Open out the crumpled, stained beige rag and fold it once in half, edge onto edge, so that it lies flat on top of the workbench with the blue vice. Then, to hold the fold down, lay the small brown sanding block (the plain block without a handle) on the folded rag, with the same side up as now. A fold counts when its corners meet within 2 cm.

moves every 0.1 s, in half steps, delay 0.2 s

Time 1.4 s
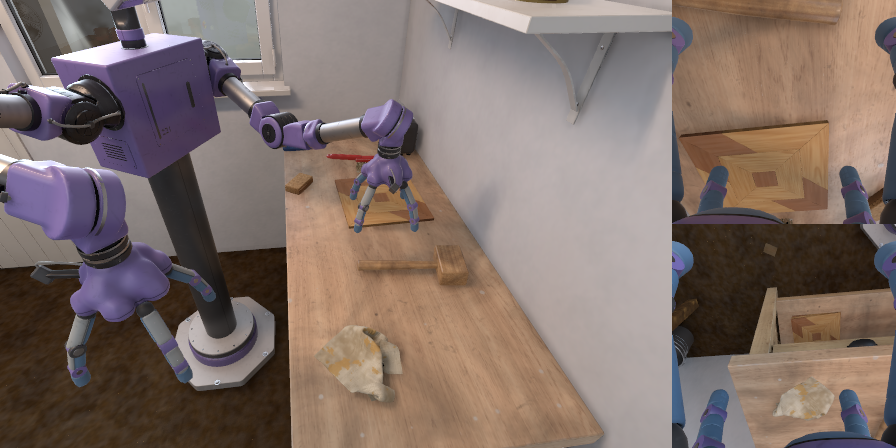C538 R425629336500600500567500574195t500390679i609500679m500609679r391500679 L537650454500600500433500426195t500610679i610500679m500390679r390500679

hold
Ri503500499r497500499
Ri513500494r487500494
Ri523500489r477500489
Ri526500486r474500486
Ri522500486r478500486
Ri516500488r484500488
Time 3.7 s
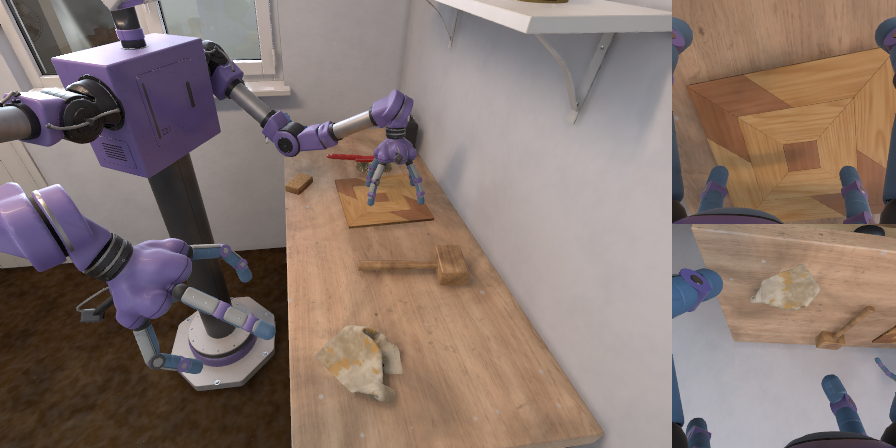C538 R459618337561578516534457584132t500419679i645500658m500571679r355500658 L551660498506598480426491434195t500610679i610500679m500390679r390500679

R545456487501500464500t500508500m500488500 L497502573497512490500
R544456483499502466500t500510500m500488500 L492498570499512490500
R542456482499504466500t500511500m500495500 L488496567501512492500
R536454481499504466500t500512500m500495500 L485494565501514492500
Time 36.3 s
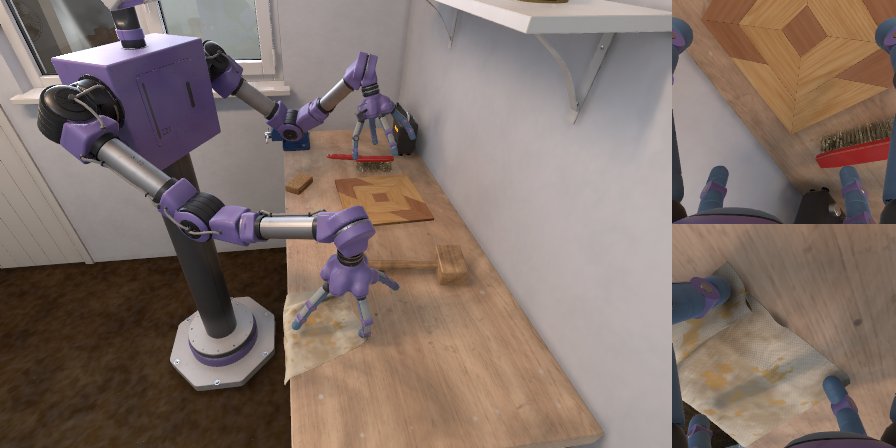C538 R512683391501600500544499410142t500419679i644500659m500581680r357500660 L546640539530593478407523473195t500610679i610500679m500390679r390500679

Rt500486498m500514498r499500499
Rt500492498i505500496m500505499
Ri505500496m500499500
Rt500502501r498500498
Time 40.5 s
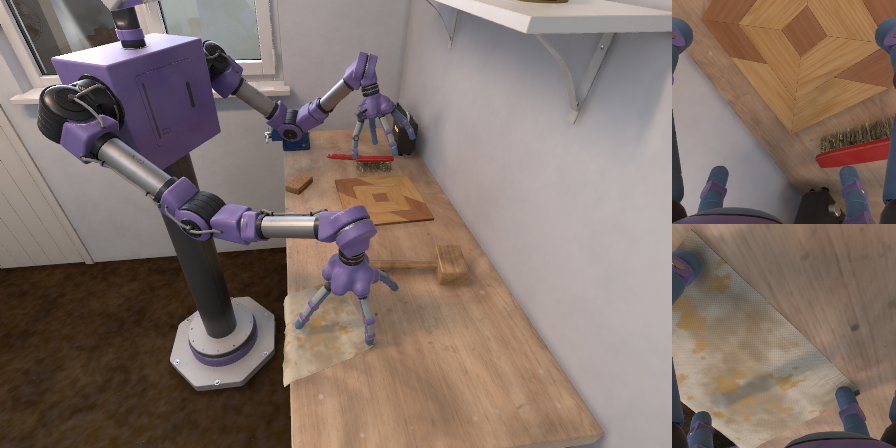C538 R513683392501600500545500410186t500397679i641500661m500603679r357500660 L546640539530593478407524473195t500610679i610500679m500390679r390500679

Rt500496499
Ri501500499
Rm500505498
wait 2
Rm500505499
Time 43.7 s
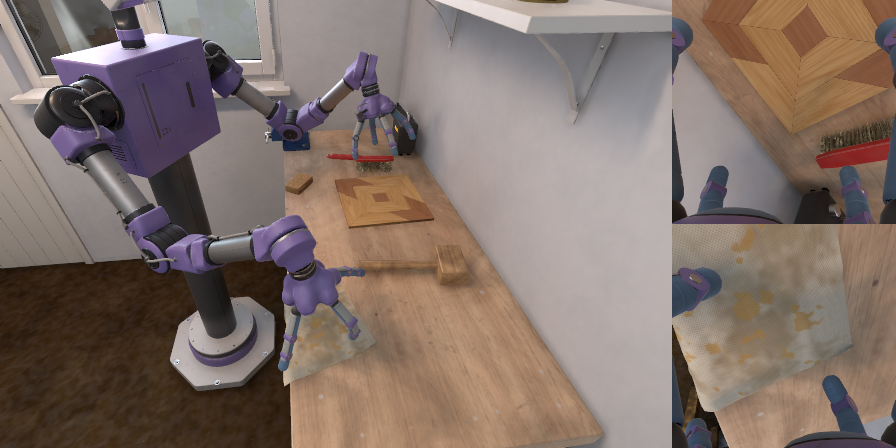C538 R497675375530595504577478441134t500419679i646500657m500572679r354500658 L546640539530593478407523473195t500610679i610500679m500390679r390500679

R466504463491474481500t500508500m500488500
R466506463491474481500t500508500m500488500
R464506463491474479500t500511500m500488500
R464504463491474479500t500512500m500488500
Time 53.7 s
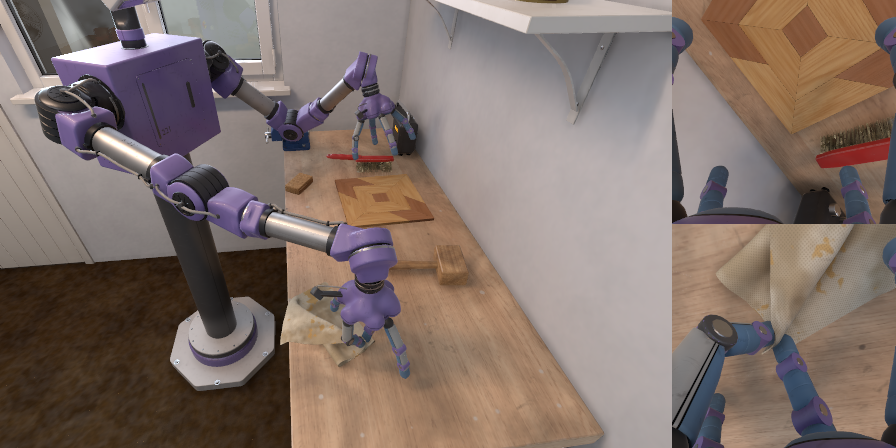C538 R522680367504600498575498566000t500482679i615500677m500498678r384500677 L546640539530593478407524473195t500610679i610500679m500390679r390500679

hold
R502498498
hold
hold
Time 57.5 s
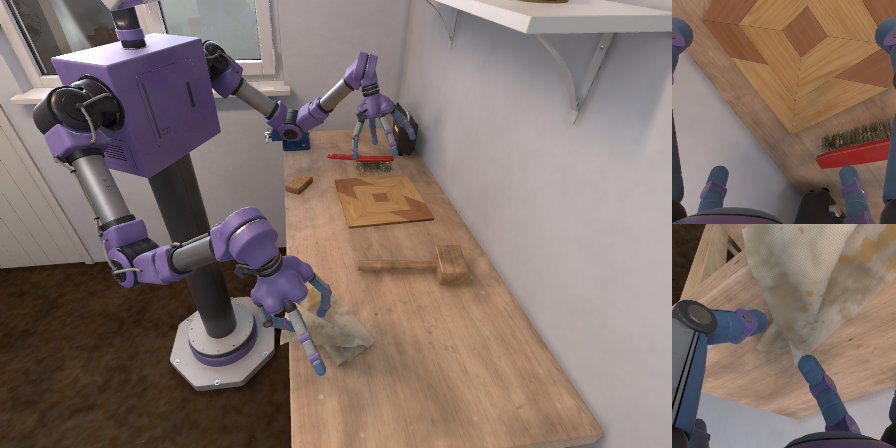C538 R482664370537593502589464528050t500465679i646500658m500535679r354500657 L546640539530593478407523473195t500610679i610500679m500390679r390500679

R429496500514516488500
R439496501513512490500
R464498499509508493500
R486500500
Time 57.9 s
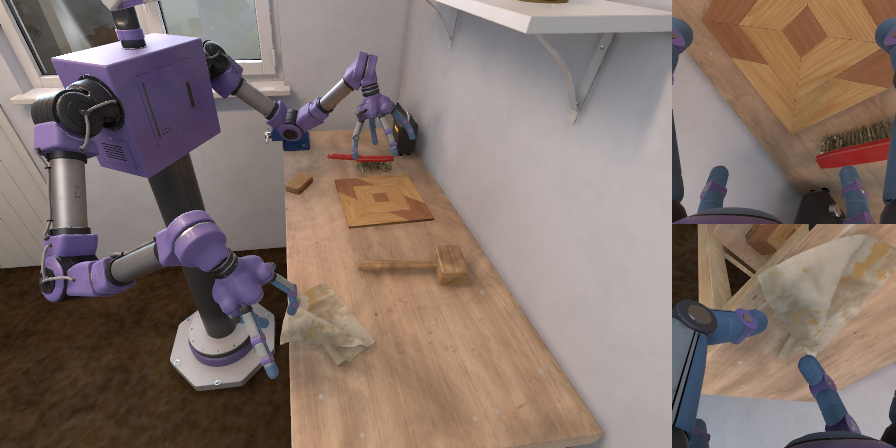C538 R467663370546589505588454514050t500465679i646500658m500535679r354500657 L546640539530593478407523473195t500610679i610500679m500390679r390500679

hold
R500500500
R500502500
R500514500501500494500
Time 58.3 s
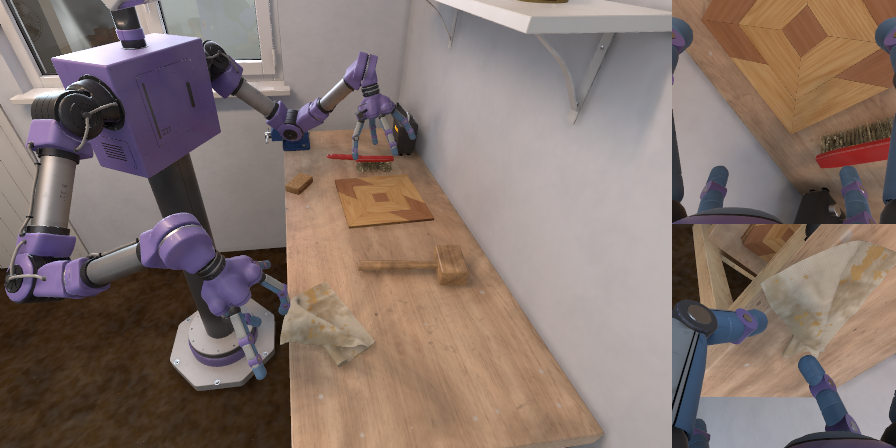C538 R465663370548588506587452511050t500465679i646500658m500535679r354500657 L546640539530593478407523473195t500610679i610500679m500390679r390500679

R500530502502500484500
R499542504502500475500
R499548504504500471500
R499550504504498471500
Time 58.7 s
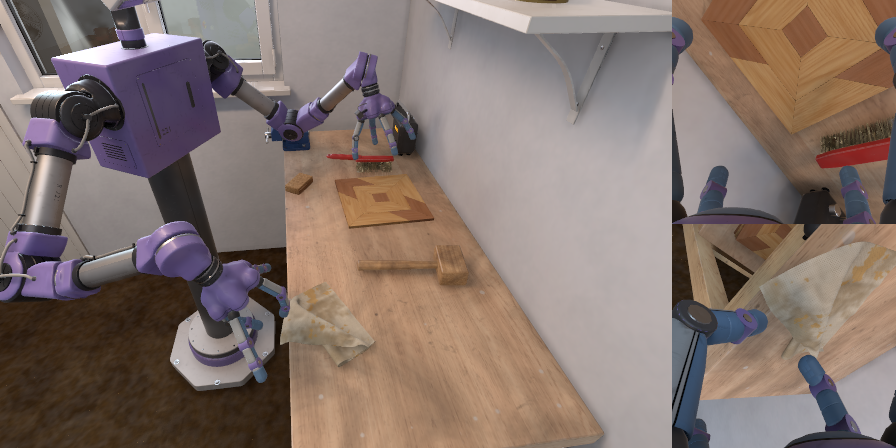C538 R466668371556583507582444511050t500465679i646500658m500535679r354500657 L546640539530593478407523473195t500610679i610500679m500390679r390500679

R501554504504498473500
R502556502503500479500
R504558499
R508554501
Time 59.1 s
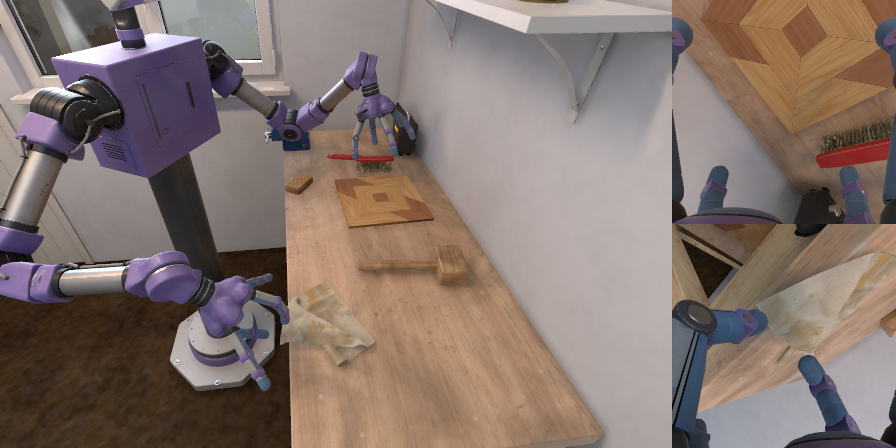C538 R466679372570571509570430510050t500465679i646500658m500535679r354500657 L546640539530593478407523473195t500610679i610500679m500390679r390500679

R517542504
R525528504
R533512505
R535500505
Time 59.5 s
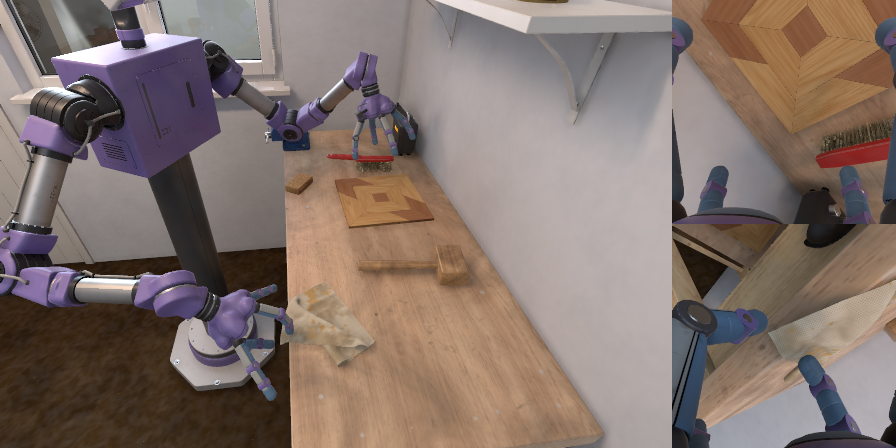C538 R470688372571570510569429509050t500465679i646500658m500535679r354500657 L546640539530593478407524473195t500610679i610500679m500390679r390500679

R531488504
R521480503
R510472501
R504470499
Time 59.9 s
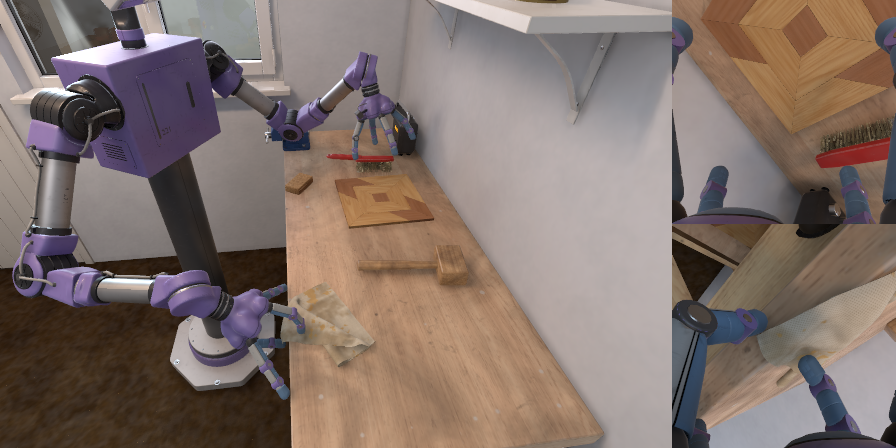C538 R476686373571570509570429509050t500465679i646500658m500535679r354500657 L546640539530593478407524473195t500610679i610500679m500390679r390500679

R500468500
R500474500
R500484500
hold
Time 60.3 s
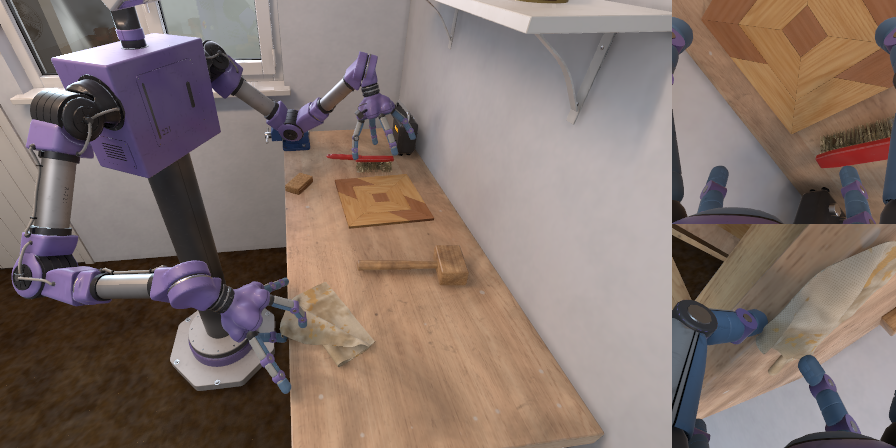C538 R476680373571570509570429509050t500465679i646500658m500535679r354500657 L546640539530593478407523473195t500610679i610500679m500390679r390500679

R500500500
hold
hold
R498504500t500506500m500495500
R494506499
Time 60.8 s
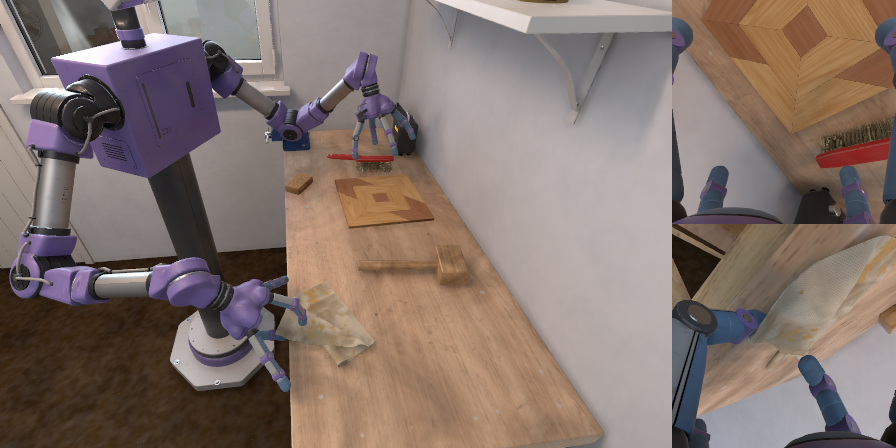C538 R477680373571570509570429509050t500465679i646500658m500535679r354500657 L546640539530593478407523473195t500610679i610500679m500390679r390500679

R494506499t500506500m500495500
R494506499t500506500m500495500
Rt500506500m500495500
R498500500t500506500m500495500
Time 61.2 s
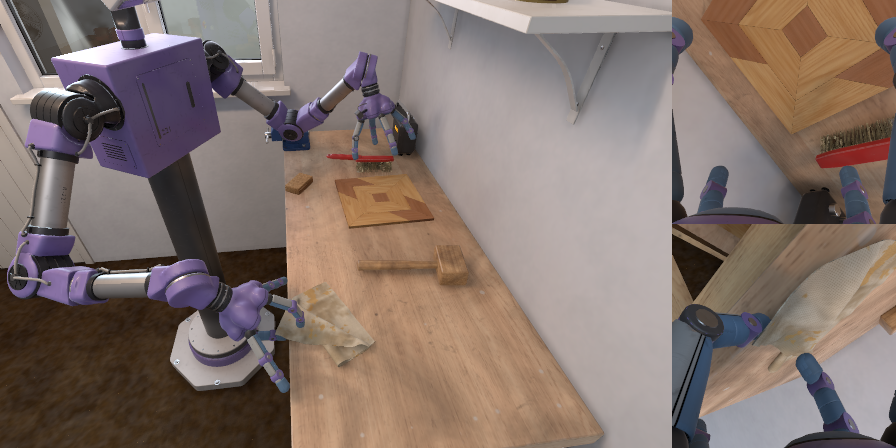C538 R476681373571570509570429509039t500472679i646500658m500530679r354500657 L546640539530593478407523473195t500610679i610500679m500390679r390500679

R500496500t500506500m500494500
R500496500t500506500m500494500
R500496500t500506500m500494500
Rt500506500m500494500
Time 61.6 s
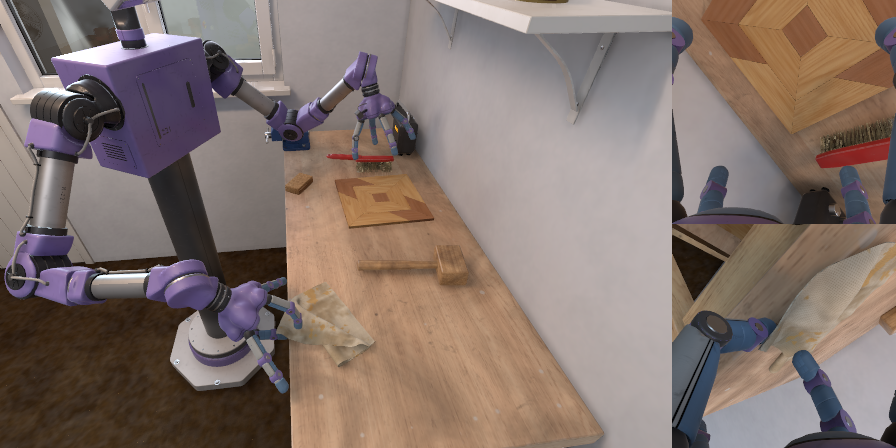C538 R475680373571570509570429509024t500480679i646500658m500523679r354500657 L546640539530593478407523473195t500610679i610500679m500390679r390500679

R500496500t500506499m500494499
R500496500t500506499m500494499
Rt500506500m500494500
Rt500505500m500495500
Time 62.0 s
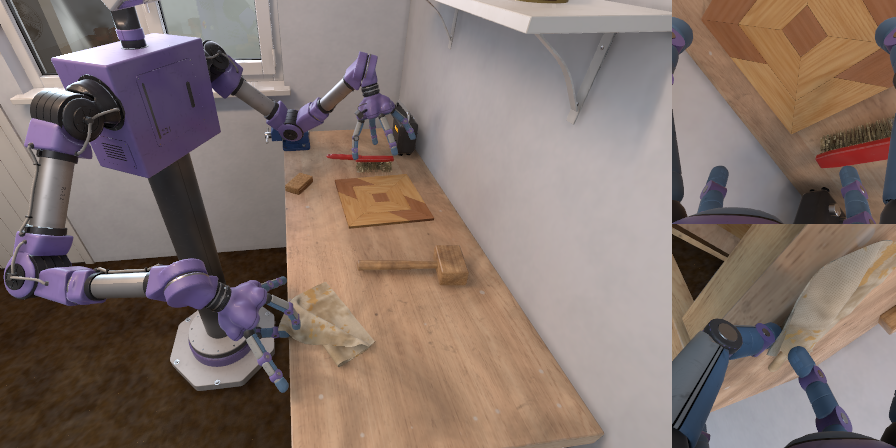C538 R475680373571570509570429509012t500486679i646500658m500518679r354500657 L546640539530593478407523473195t500610679i610500679m500390679r390500679

Rt500505500m500495500
Rt500506500m500494500
Rt500506501m500494500
Rt500506500m500492500
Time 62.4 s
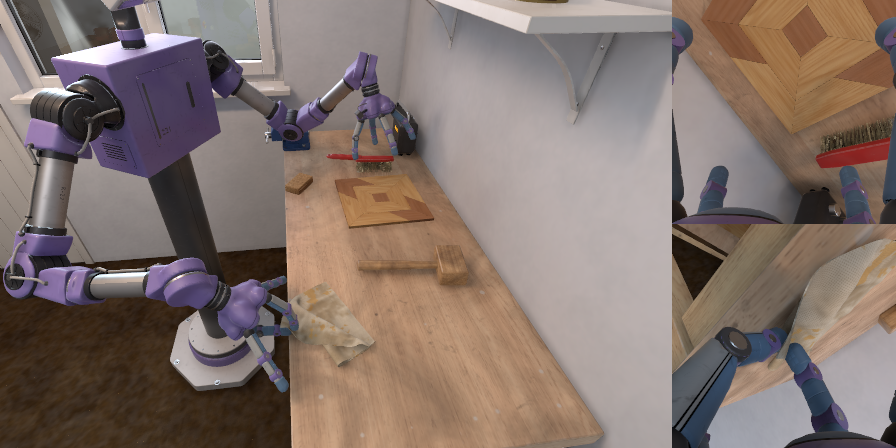C538 R475680373571570509570429509001t500492679i646500658m500512679r354500657 L546640539530593478407523473195t500610679i610500679m500390679r390500679

Rm500490500
Rt500516492i498500502m500479488r503500503
Rt500527485i495500505m500466475r507500506
Rt500536478i492500507m500457463
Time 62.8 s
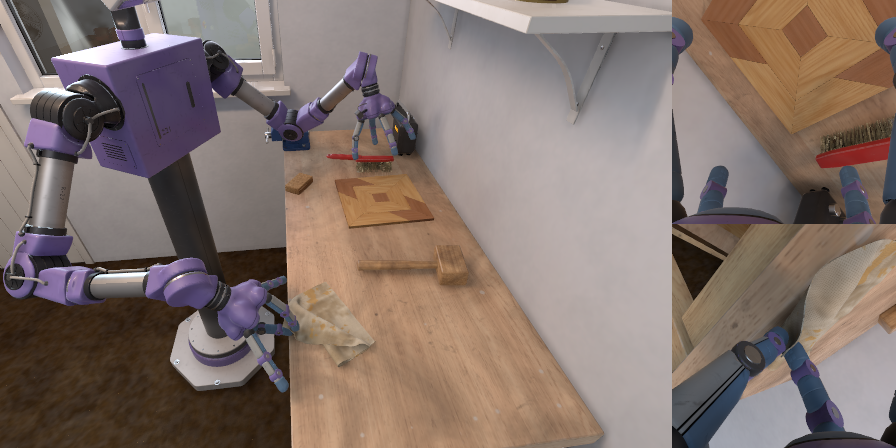C538 R475680373571570509570429509000t500492683i646500658m500512684r354500657 L546640539530593478407523473195t500610679i610500679m500390679r390500679

Rt500533479i492500507m500456464r508500506
Ri492500506r508500506
Ri491500506r508500506
Ri493500505r508500505
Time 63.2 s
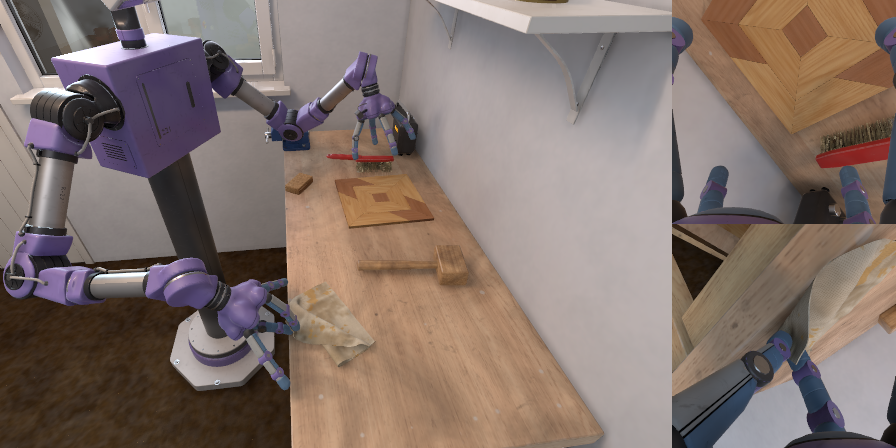C538 R475680373571570509569429509000t500499680i638500664m500515683r362500664 L546640539530593478407523473195t500610679i610500679m500390679r390500679

Ri492500505r508500505
Ri492500505r508500505
Rr508500505
Ri495500503r509500505
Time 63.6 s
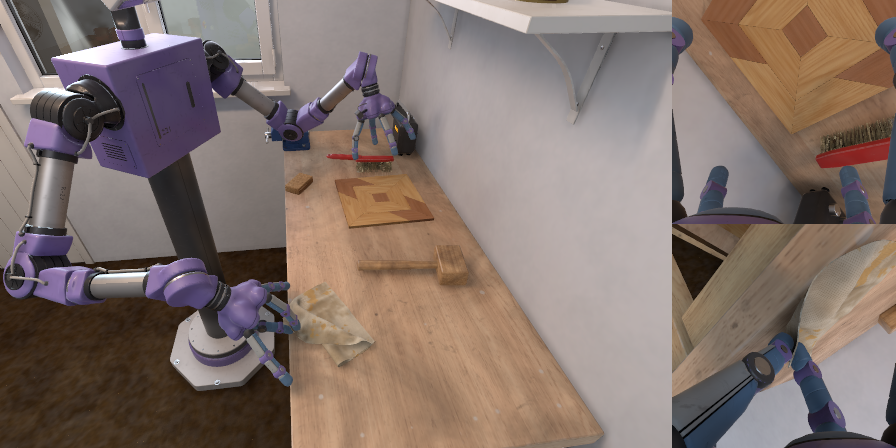C538 R475680373571570509570429509000t500499680i629500671m501516683r371500670 L546640539530593478407523473195t500610679i610500679m500390679r390500679

Ri496500502
hold
Rr504500501
Ri498500501r503500501
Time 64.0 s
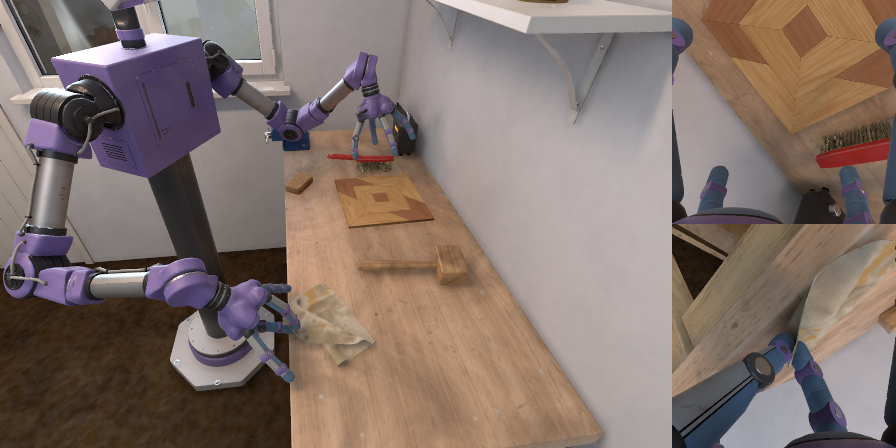C538 R475680373571570509570429509000t500500679i622500675m502516683r380500676 L546640539530593478407523473195t500610679i610500679m500390679r390500679

Ri497500501r503500501
hold
hold
Ri497500501
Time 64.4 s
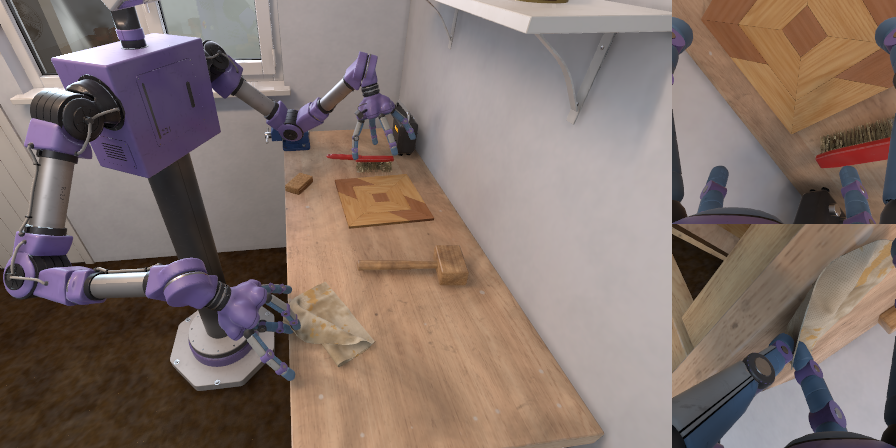C538 R475680373571570509570429509000t500500679i619500676m502516684r384500677 L546640539530593478407523473195t500610679i610500679m500390679r390500679

hold
hold
hold
hold
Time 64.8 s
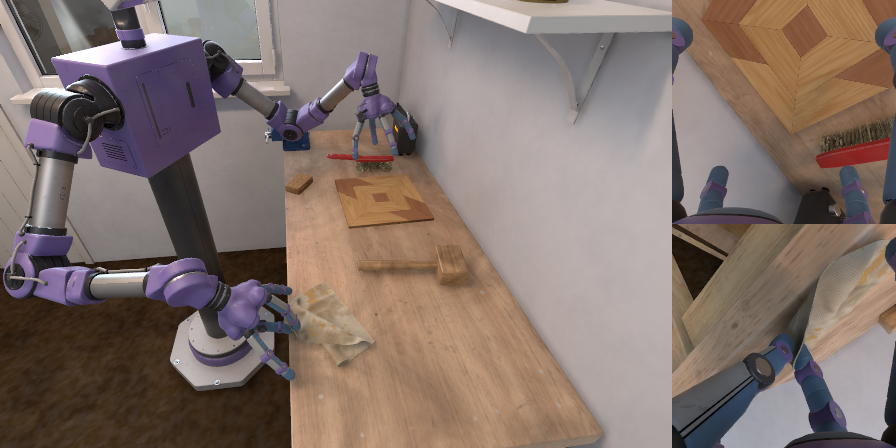C538 R475680373571570509570429509000t500500679i616500677m502516684r384500677 L546640539530593478407523473195t500610679i610500679m500390679r390500679

hold
hold
hold
hold
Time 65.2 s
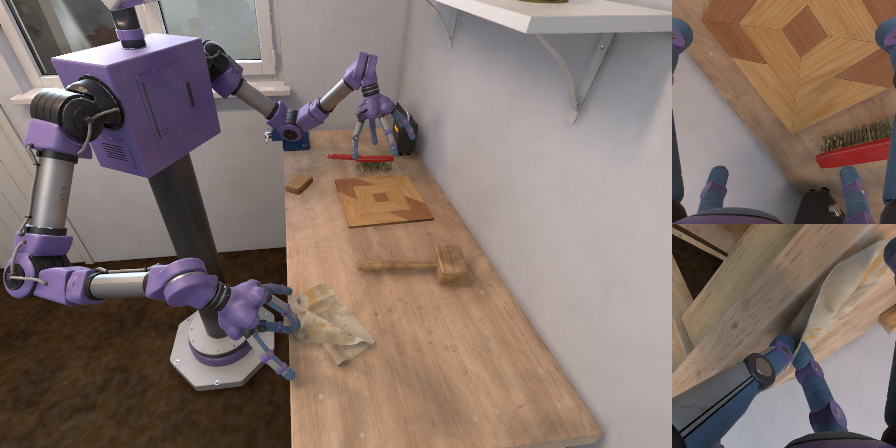C538 R475680373571570509570429509000t500501678i616500677m504516684r384500677 L546640539530593478407523473195t500610679i610500679m500390679r390500679

Rt500525483
hold
hold
hold
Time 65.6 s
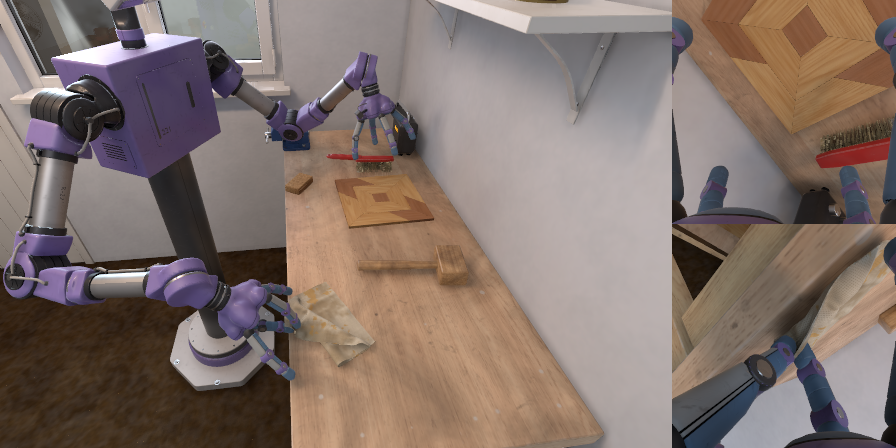C538 R475680373571570509570429509000t500503678i616500677m505516684r384500677 L546640539530593478407523473195t500610679i610500679m500390679r390500679

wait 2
R500492500494494503500
R502486502489488506500
R504478501481482509500
R505474503477478511500
R509474505478476513500
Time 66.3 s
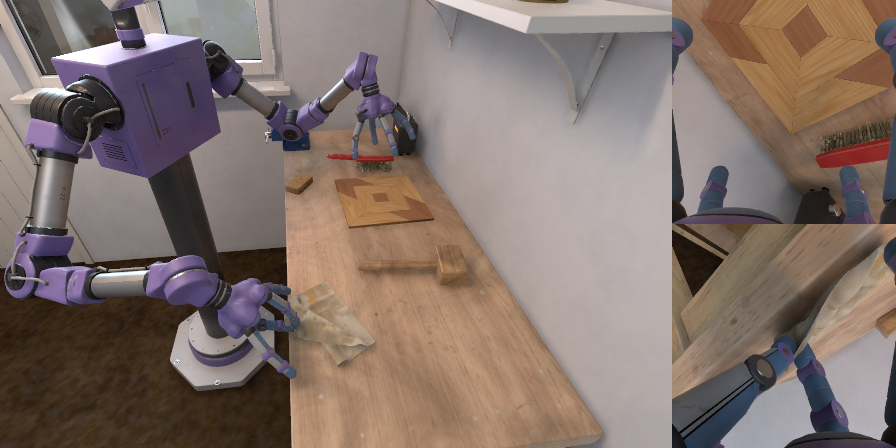C538 R475678373568573509571431517000t500503678i616500677m505516684r384500677 L546640539530593478407524473195t500610679i610500679m500390679r390500679

R513474506478476515500
R516476510478474515500
R516476512480474515500
R518478512480474515500
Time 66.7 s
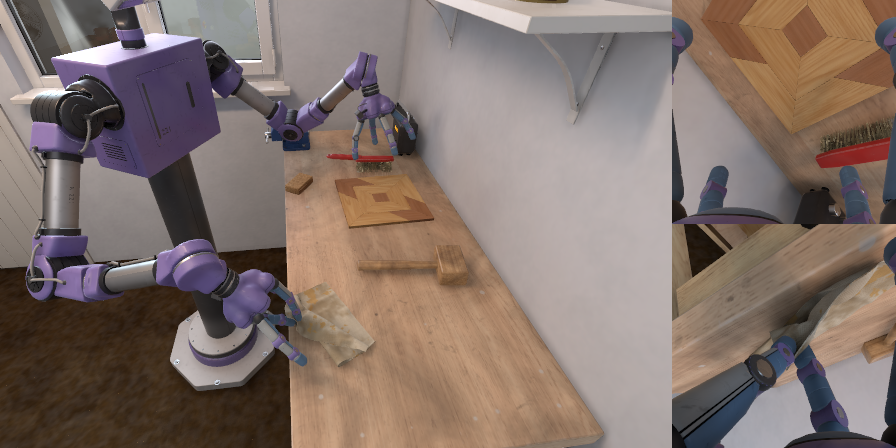C538 R477672374559580508571443541000t500503678i616500677m505516684r384500677 L546640539530593478407524473195t500610679i610500679m500390679r390500679

R518478514480474515500
R519480517482474515500
R519482519482474515500
R519486519484472514500
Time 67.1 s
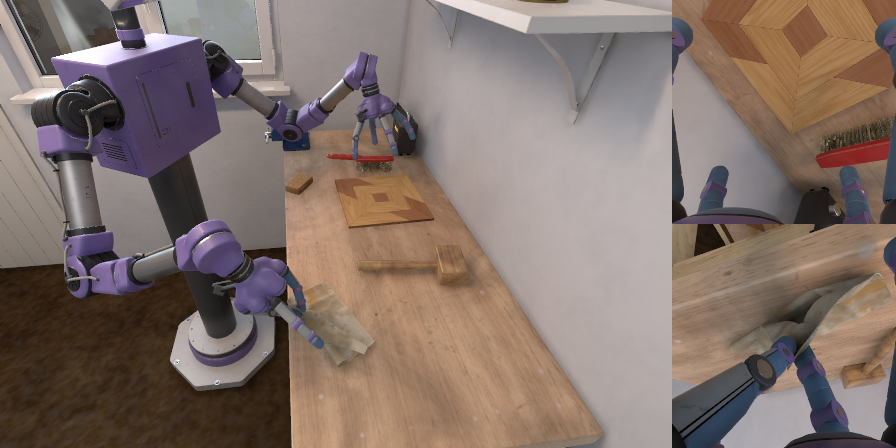C538 R480668377549587507566458562000t500503678i616500677m505516684r384500677 L546640539530593478407524473195t500610679i610500679m500390679r390500679

R519486521484472514500
R521488521486472516500
R522490523486470516500
R522492523486470514500
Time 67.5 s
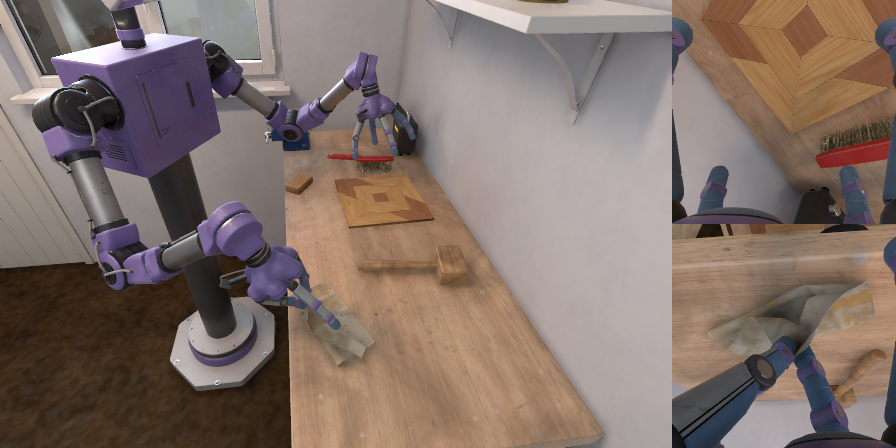C538 R484665381539592505555472579000t500503678i616500677m505516684r384500677 L546640539530593478407524473195t500610679i610500679m500390679r390500679

R520494525486470514500
R520496527488470514500
R520500527488470512500
R518502528485470508500
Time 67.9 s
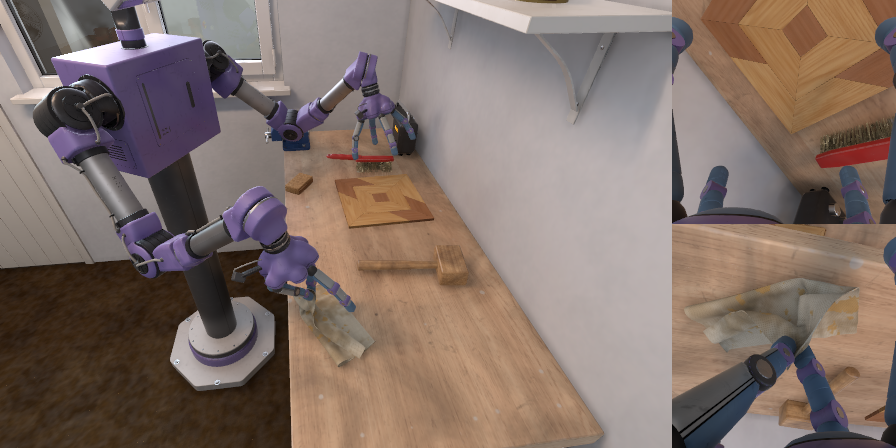C538 R488663386528596504538486592000t500503678i616500677m505516683r384500677 L546640539530593478407524473195t500610679i610500679m500390679r390500679

R518504528485468506500
R518506528487468506500
R518510526489468508500
R516512528489468510500
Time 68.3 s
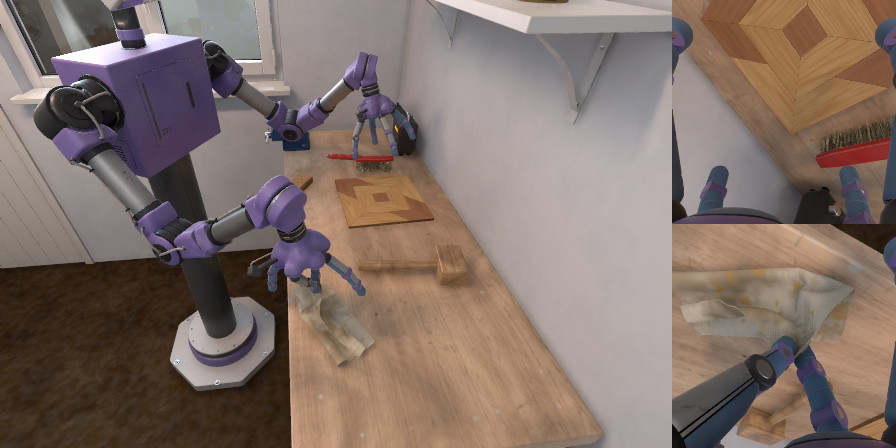C538 R492664392521598500516497599000t500503678i616500677m505516684r384500677 L546640539530593478407524473195t500610679i610500679m500390679r390500679

R516512528492470511500
R516516526494468511500
R515520522495468509500
R513522522497468508500
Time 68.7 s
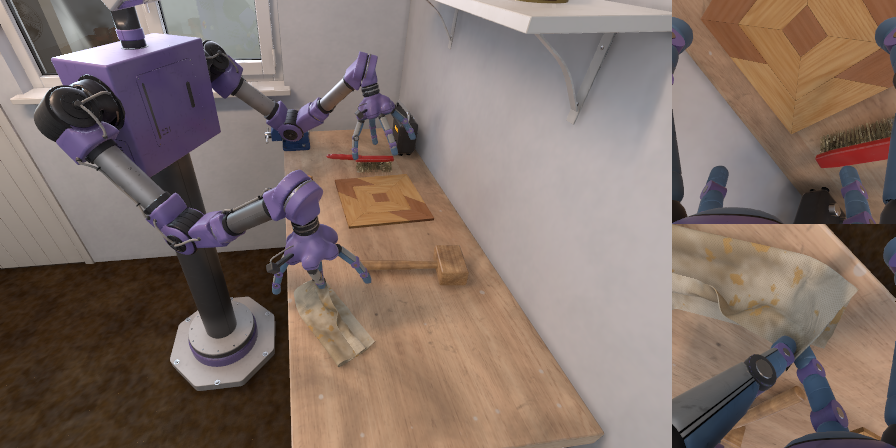C538 R495667397514599497492504600000t500503678i616500677m505516684r384500677 L546640539530593478407524473195t500610679i610500679m500390679r390500679

R511520521497472508500
R509524519499482510500
R507528519504494512500
R507530519503500510500
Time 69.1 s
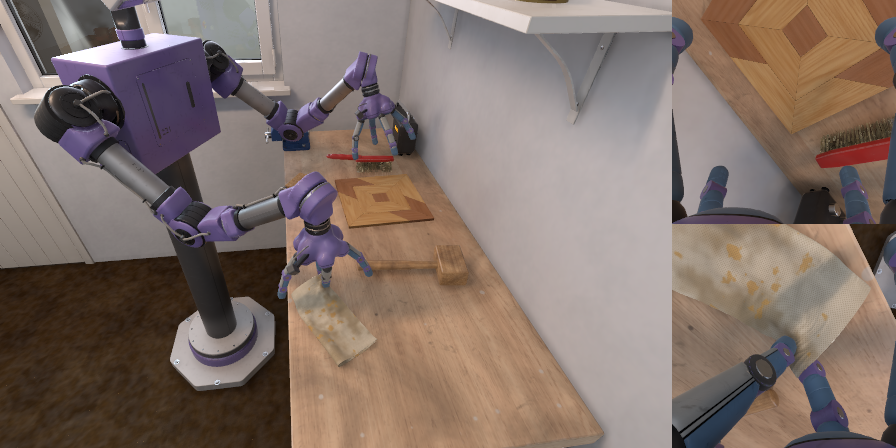C538 R498671402507600497470505595000t500503678i616500677m506516684r384500677 L546640539530593478407524473195t500610679i610500679m500390679r390500679

R504532516503500508500
R500534514
R498532512500500502500
R497520508
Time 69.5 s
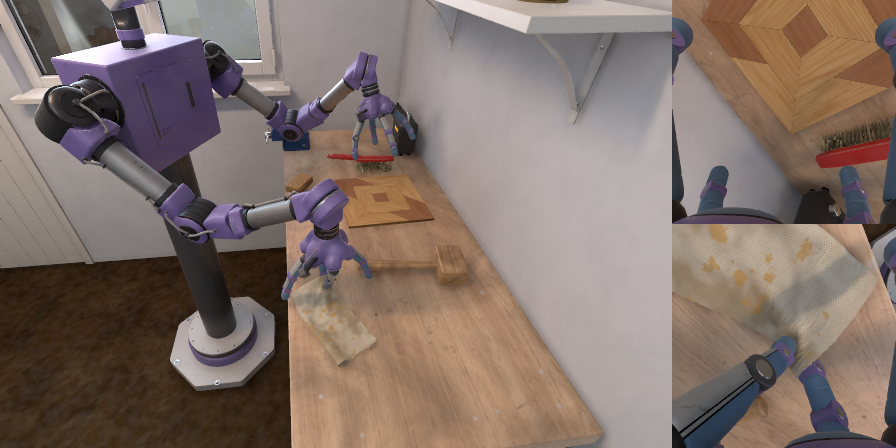C538 R498678406500600500468500595000t500503678i616500677m506516684r384500677 L546640539530593478407524473195t500610679i610500679m500390679r390500679

hold
hold
Rt500523484
Rt500508495i508500496m494465475r492500496
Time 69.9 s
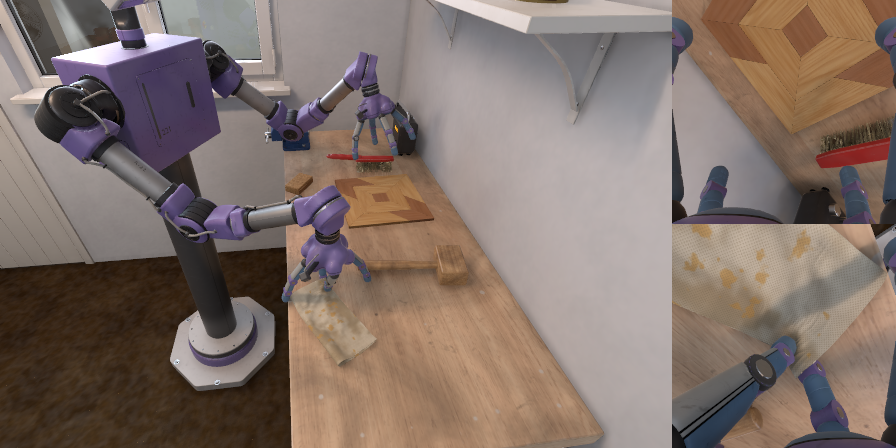C538 R498681407500600500468500595000t500503678i616500677m506516684r384500677 L546640539530593478407523473195t500610679i610500679m500390679r390500679

Rt500490500i517500491m494491489r480500489
Rt500473502i523500487m494513497r478500487
Rt500469502i522500485m494515497r479500486
Rt500474501m496517500r486500489
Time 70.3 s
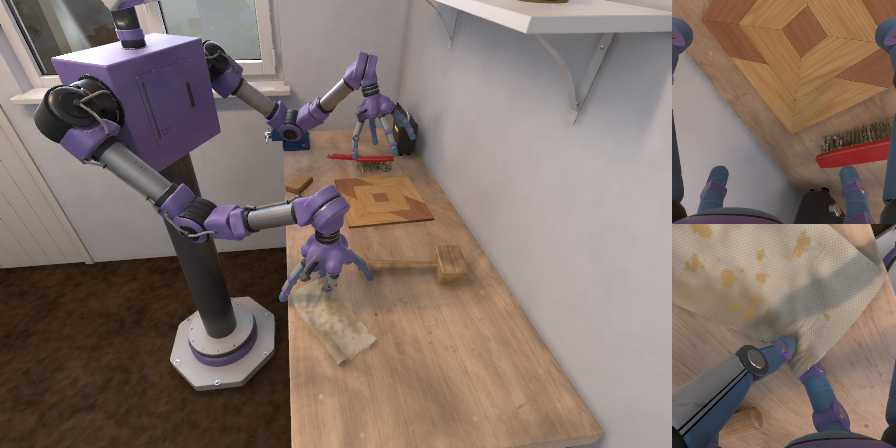C538 R498681407500600500468500595001t500494678i631500669m503514678r369500669 L546640539530593478407523473195t500610679i610500679m500390679r390500679

Rt500488499m499508500
Rt500497499i505500496m500501500
Rt500501500r498500498
hold
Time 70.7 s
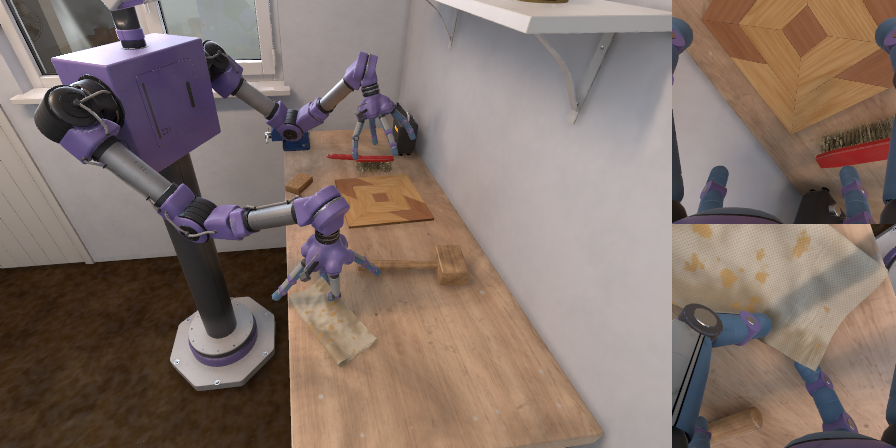C538 R498681407500600500468500595041t500470679i641500662m499530679r355500658 L546640539530593478407523473195t500610679i610500679m500390679r390500679

Ri504500496
hold
Ri503500497
R500500502500502500500i505500496
R496500511500514500500
R491500520500524500500i504500497
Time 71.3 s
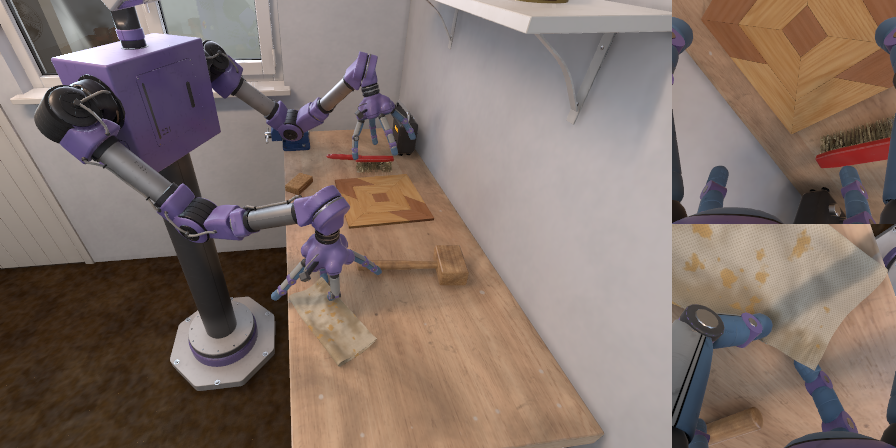C538 R498681407500600500469500595038t500471679i642500661m500529679r354500657 L546640539530593478407523473195t500610679i610500679m500390679r390500679

R487498524500530500500i501500499
R489492524500530498500
R491480520501526494500i499500501
R492466511502520488500i501500499
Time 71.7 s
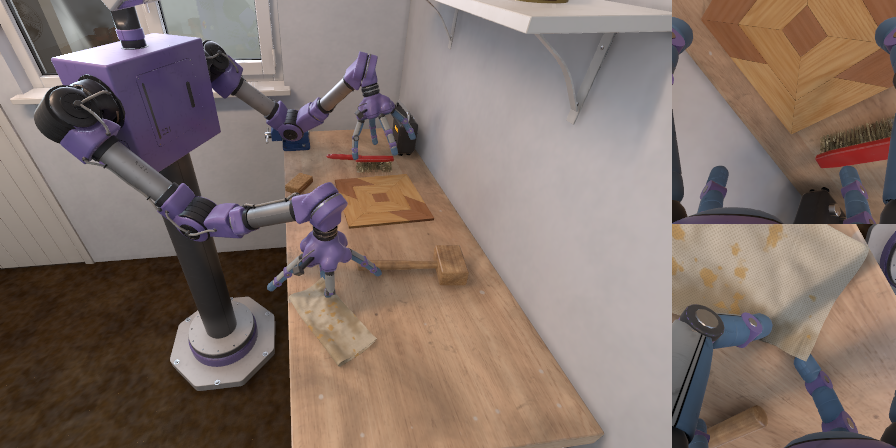C538 R496681411500600500486500599038t500471679i646500657m500529679r354500657 L546640539530593478407523473195t500610679i610500679m500390679r390500679

R493452505503516481500
R490442497504514475500i501500499
R472444478498514476500
R451454455493514479500
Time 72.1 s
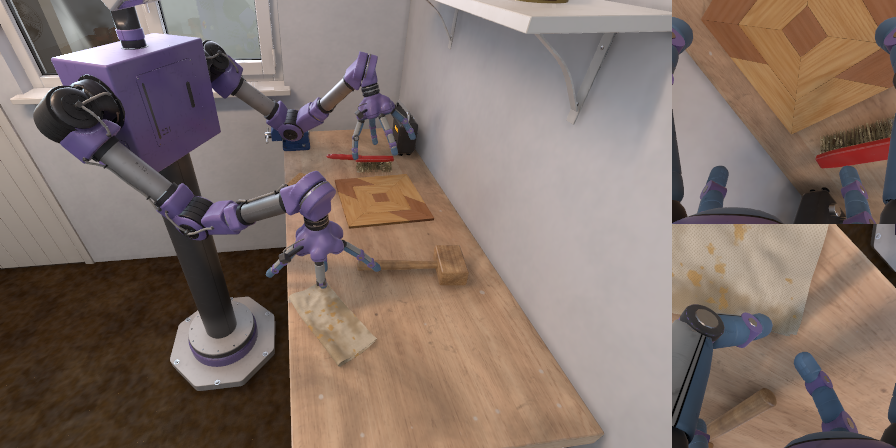C538 R495672413512599501501499600038t500471679i645500659m500529679r354500657 L546640539530593478407523473195t500610679i610500679m500390679r390500679

R439458440489514481500i502500498
R433458431489514483500
R431460429489514483500
R429462428487514484500
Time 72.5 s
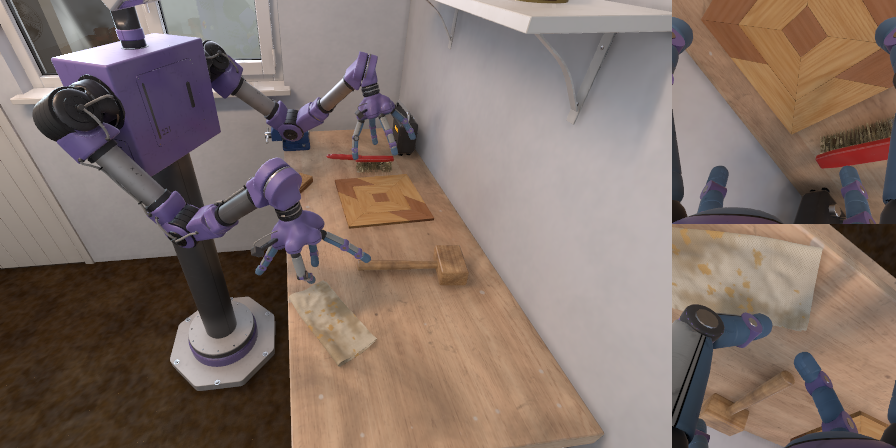C538 R485662403528596493512504599038t500471679i644500659m500529679r354500657 L546640539530593478407523473195t500610679i610500679m500390679r390500679

R431460431490514487500
R436460433493512493500
R443466440495512497500
R452472448498510498500
